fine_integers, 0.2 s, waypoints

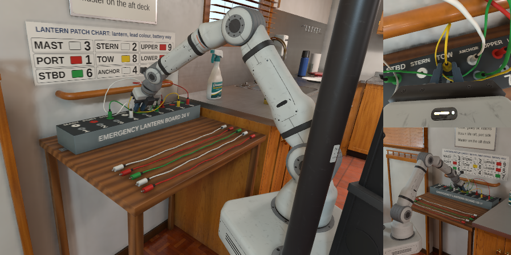R 696 341 89, 61 21 -77, 33 -95 0, 22. Base. Camera -376 521 392, 87 -35 -33, -35 -93 6
69636,34124,8944,-28169,-4729,-10188,2241,0,0,0

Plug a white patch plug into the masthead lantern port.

68584,33751,10500,-28186,-4635,-10076,2242,20,0,-2
